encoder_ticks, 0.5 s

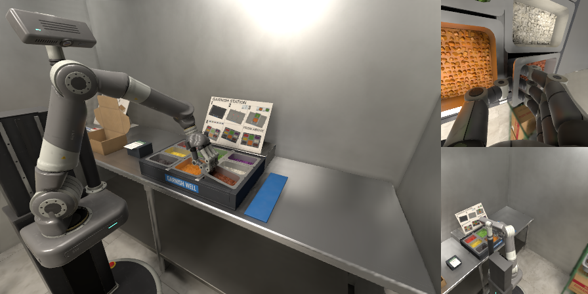R joints -57 14 19 105 -55 68 72, 326 478 116, 45 2 -89, 89 5 45, 0, tips 0 -10 172, 30 12 177, 0 12 177, -30 12 177. Torso joints 604. Base. Camera 801 -160 572, -49 77 -40, 84 54 1
1401,2211,2265,3243,1420,2827,2868,0,0,-10,172,30,12,177,0,12,177,-30,12,177,604,0,0,2048

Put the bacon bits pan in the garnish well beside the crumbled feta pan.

1497,2243,2286,3159,1616,2891,2641,3,0,-12,172,30,16,177,0,16,177,-30,16,177,604,0,0,2048
